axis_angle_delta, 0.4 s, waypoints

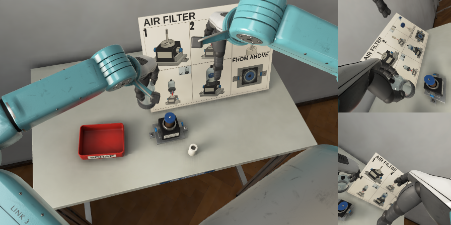R 556 20 320, 0 0 -100, 100 0 0, 96, tips 15 -12 123, 24 105 124, 6 106 125. L 556 178 187, 0 0 -100, -92 39 0, 39, tips 16 -19 124, 25 -73 125, 6 -73 126. Base. Camera 127 166 799, 50 -6 -86, -5 -100 5

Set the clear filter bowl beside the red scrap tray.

right position: 0.0 0.0 0.0; index: -0.1 0.0 0.0
left position: 3.3 6.8 -4.0; rotation: 0.02 0.01 -1.00 13.2; gripper: 2.4; thumb: 0.3 -2.4 -0.6; index: -0.2 1.3 -0.3; middle: 0.0 1.3 -0.4
base: 0.0 0.0 0.0
